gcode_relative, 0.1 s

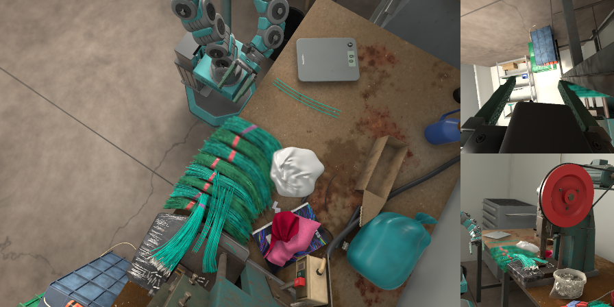R 202 -209 730, -14 -90 -42, 93 -26 25, 80. Camera 401 -498 1505, -9 13 -99, 84 55 0

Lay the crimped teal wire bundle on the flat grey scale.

G4 P0
